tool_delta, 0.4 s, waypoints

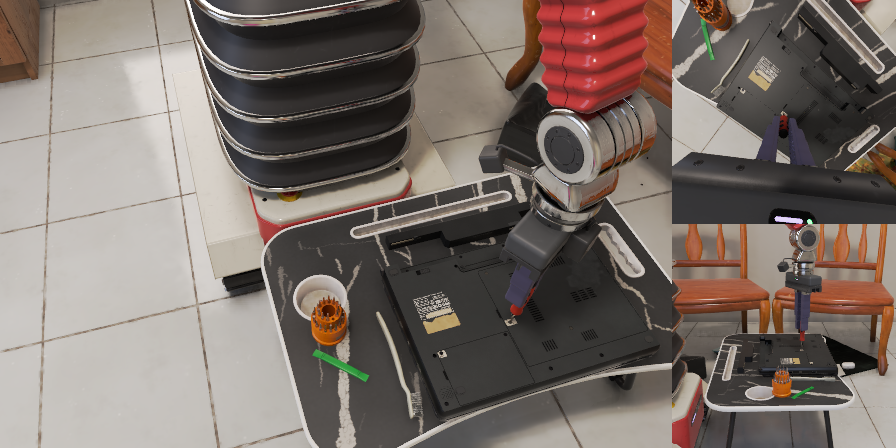R 235 646 386, 0 100 0, 68 0 73, 16. Camera 1023, -1 79 61, 100 1 0

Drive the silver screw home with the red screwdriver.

R500499499500500459490
